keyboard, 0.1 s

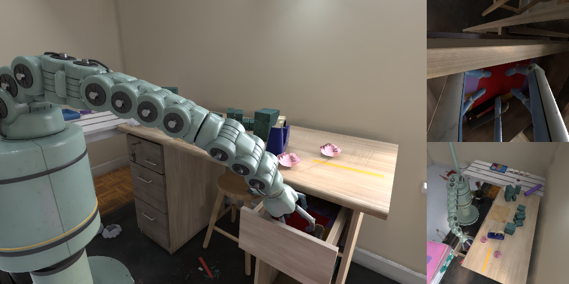R 257 495 600, 48 82 31, 88 -46 -14, 63, tips 0 -36 191, 37 -12 192, 23 31 192, -23 31 192, -35 -11 191. Camera 523, 0 34 94, 100 0 0

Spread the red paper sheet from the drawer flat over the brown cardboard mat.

> f1 w1 x6 thumb 0 11 -3 index -5 2 -2 middle -3 -6 -2 ring 3 -5 -2 little 13 4 -3
